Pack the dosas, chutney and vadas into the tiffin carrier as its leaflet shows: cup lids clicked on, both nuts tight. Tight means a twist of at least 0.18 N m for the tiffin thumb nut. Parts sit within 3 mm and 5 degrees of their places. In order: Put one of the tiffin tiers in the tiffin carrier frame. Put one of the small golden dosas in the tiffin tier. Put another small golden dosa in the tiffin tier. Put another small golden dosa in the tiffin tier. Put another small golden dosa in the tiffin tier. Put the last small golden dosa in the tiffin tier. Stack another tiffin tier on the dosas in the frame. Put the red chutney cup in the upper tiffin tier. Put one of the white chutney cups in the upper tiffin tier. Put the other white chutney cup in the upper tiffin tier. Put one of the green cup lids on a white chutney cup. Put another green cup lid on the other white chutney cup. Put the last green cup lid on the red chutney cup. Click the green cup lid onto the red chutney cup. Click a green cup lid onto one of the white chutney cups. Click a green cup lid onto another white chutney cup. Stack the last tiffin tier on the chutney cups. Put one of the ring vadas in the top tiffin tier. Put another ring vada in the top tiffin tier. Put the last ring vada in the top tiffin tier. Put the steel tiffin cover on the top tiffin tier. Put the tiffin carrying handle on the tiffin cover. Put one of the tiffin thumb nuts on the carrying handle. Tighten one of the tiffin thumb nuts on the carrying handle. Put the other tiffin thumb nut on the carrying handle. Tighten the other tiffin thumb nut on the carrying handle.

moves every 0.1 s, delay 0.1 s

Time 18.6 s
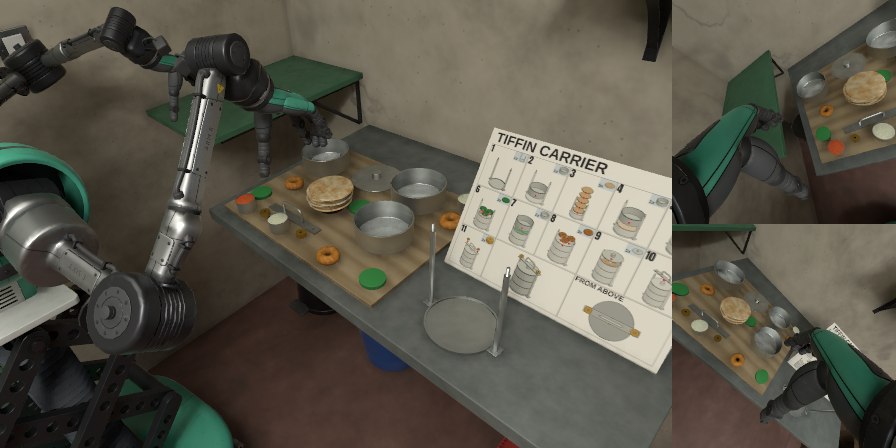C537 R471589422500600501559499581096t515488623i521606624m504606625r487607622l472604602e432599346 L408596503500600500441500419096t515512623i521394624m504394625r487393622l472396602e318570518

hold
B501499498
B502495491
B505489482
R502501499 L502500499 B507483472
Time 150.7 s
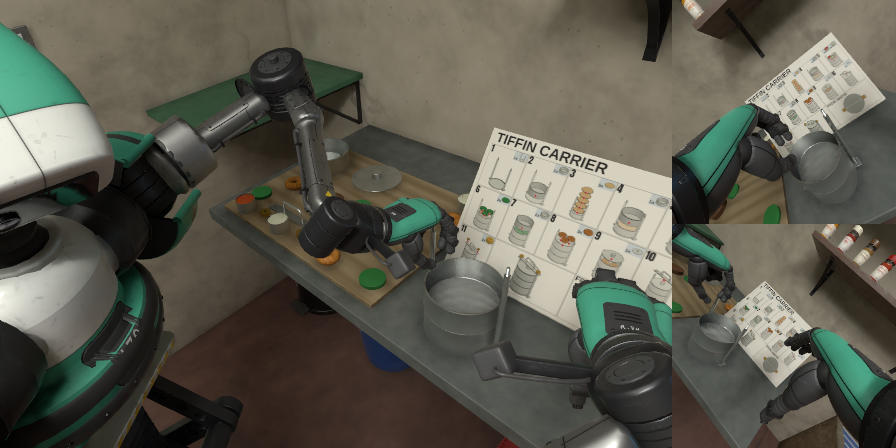C537 R556605331514592536534461586096t515488623i521606624m504606625r487607622l472604602e468599275 L527618386536591521428541443021t515471624i523435625m506436625r490460566l478461559e470568443

hold
L500500500
hold
hold
Lt499501501i500498501m500501500
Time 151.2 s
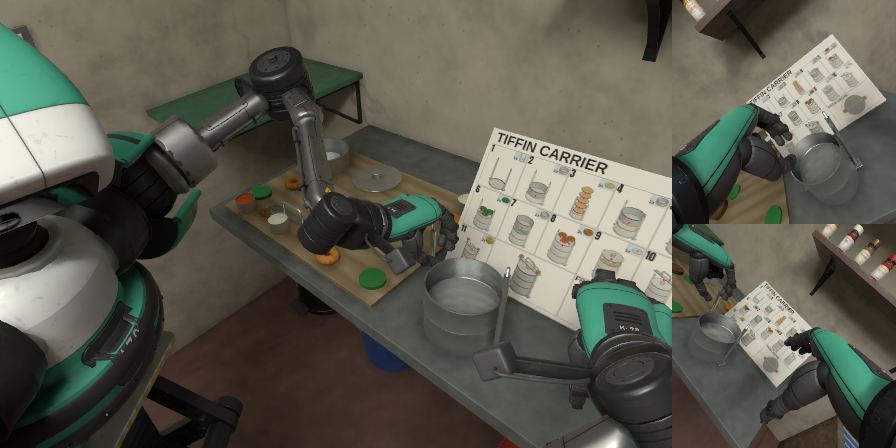C537 R556605331514592536534461586096t515488623i521606624m504606625r487607622l472604602e468599275 L527617386536591521428541443021t515471624i523435625m506436625r490460566l478461559e470568443

Lt499510502i499488502m499507496
Lt499524502i497474502m499518477
Lt500534500i495468499m499520461
Lt501531497i495473496m502511459
Li495485496m501503477
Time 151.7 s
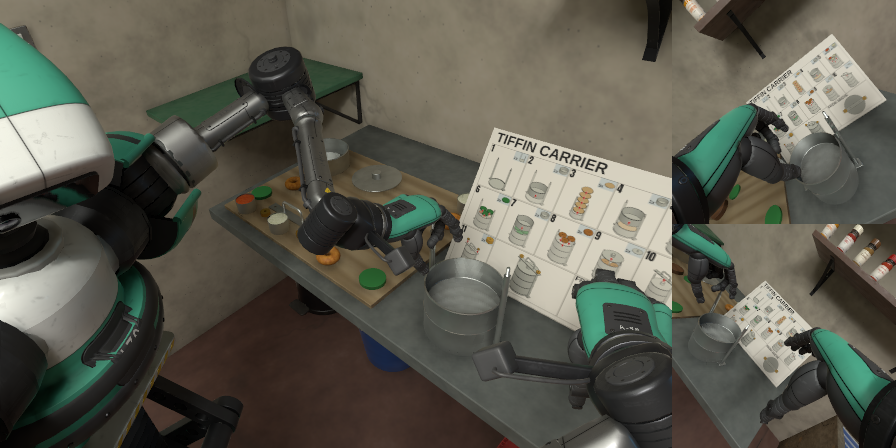C537 R556605331514592536534461586096t515488623i521606624m504606625r487607622l472604602e468599275 L527617386536591521428541443047t514493627i521409628m505454601r490460566l478461559e470568443

Lm500501491
Li498498499m500499496
hold
Lm500499498
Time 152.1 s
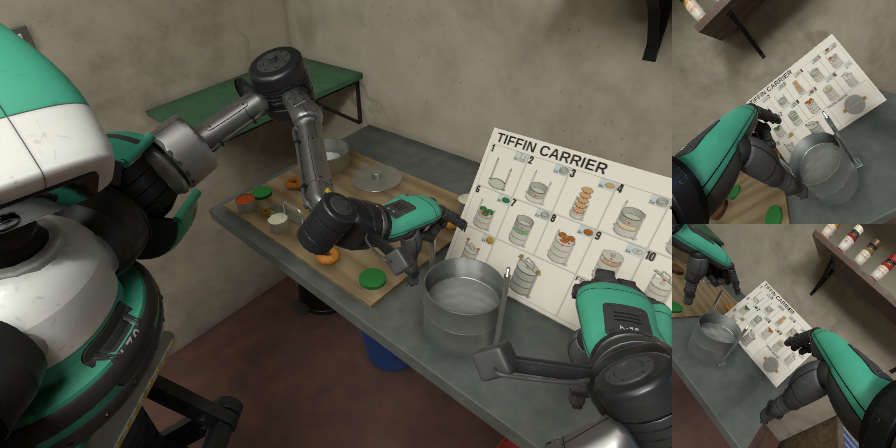C537 R556605331514592536534461586096t515488623i521606624m504606625r487607622l472604602e468599275 L527617386536591521428541443071t515512623i516395624m506457576r490460566l478461559e470568443

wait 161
L498499509500499501500t500495501i500504501
L496499520499497502500t500489501i500513502
L492499534499495503500t500485501i500516502
L489500545499494504500t500495501i500507501
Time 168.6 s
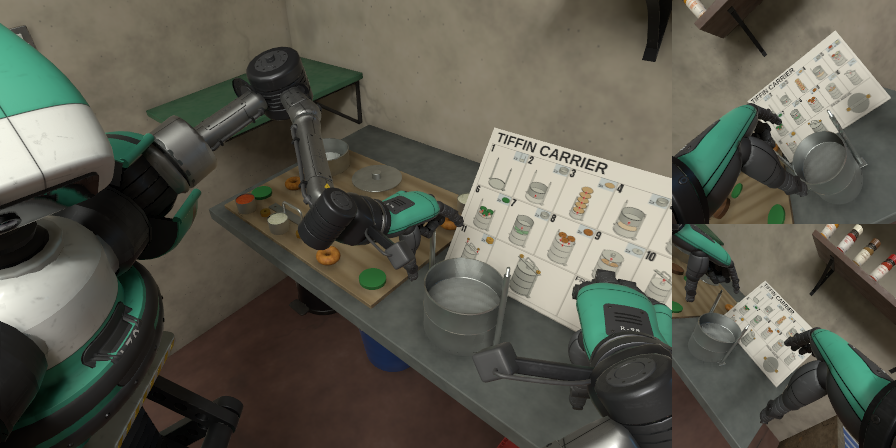C537 R556606331514592536534461586096t515488623i521606624m504606625r487607622l472604602e468599275 L526617390534592521429540442064t515506624i515400625m506456574r490460566l478461559e468569446

L488499553499493505500t500483501i500518501m500500498r500500498l501500498e464511536
L488499556499493506500t500496500i500503500m500500499r499500500l501500500
L488500556499493506500t500489500i500510500m500500499r500500499l501500500
L488502556500492506500t500505499i500494499m500500501r500500501l500500501
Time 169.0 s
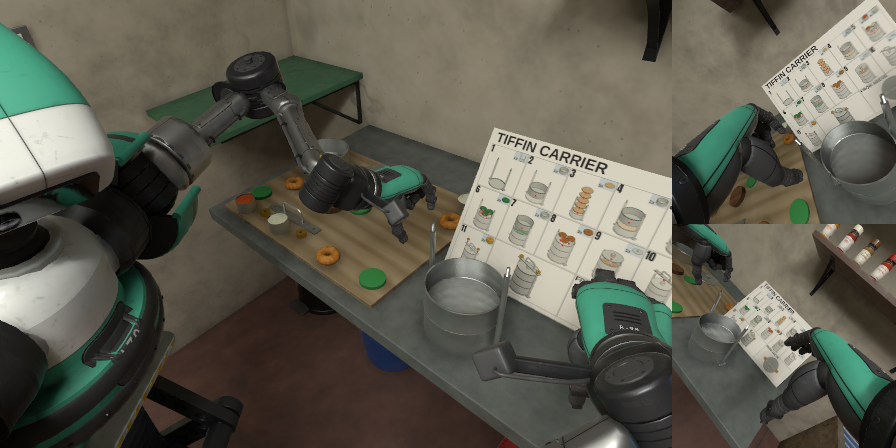C537 R556606331514592536534461586096t515488623i521606624m504606625r487607622l472604602e468600275 L521617410526594522432534435039t515491625i515418626m506456573r490460565l479461558e454574460

L487504555500492506500t500504499
L487506555500492506500
L488508555499492506500
L488511555499492506500
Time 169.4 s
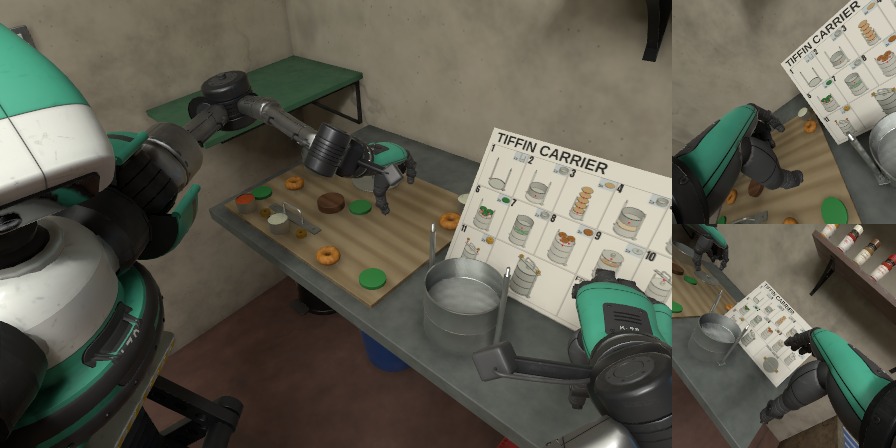C537 R556605331514592536534461586096t515488623i521606624m504606625r487607622l472604602e468600275 L516619433515596523437528428046t515495624i515412626m506456574r490460566l479461559e437584469

L488513555500492506500
L488513555500493506500e468522504
L485513554500493505500e470523501
L481514551499492505500
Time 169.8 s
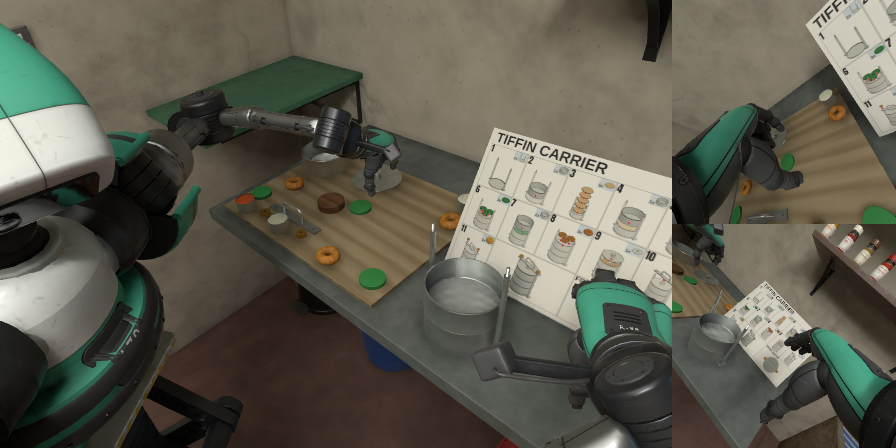C537 R556605331514592536534461586096t515488623i521606624m504606625r487607622l472604602e468600275 L510624456504597523443521421046t515495624i515412625m506456574r490460566l479461559e423593473

L473514546499491506500
L465515540500492507500
L457514532500492506500
L452514526500492506500e460520491
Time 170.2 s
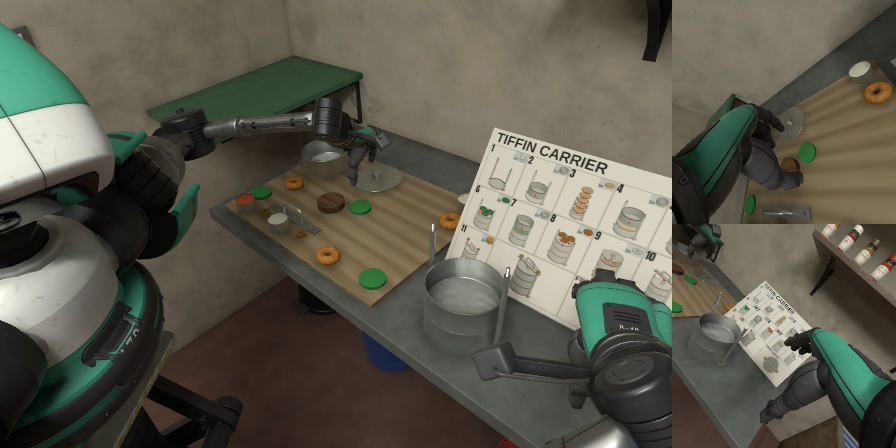C537 R556605331514592536534461586096t515488623i521606624m504606625r487607622l472604602e468599275 L499630475494598521450515414046t515495624i515412625m506456574r490460566l479461559e410600472

L449513521499492506500
L449513520499492506500
L448513520499492506500
L448514520499493506500e458496484
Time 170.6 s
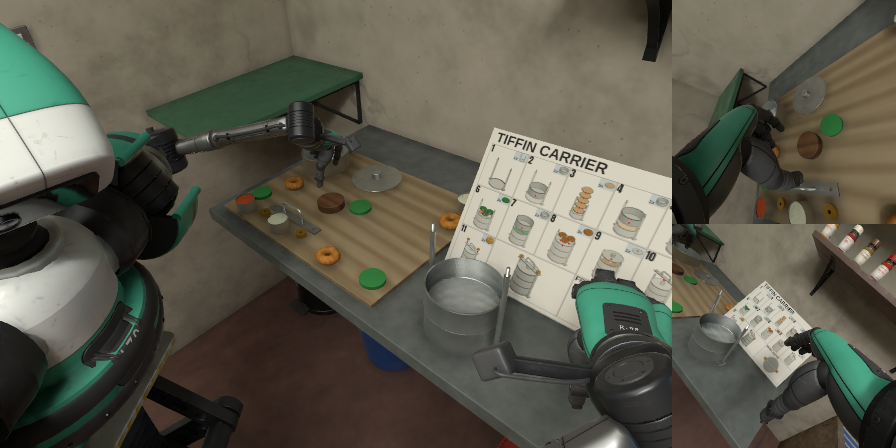C537 R556605331514592536534461586096t515488623i521606624m504606625r487607622l472604602e468600275 L478636484484597518459510409046t515495624i515412625m506456574r490460566l479461559e393607467

L448514520499493506500e456480485
L448514520499492506500e460469485
L448513520499492506500e465467484
L450513519499493506500e468472482
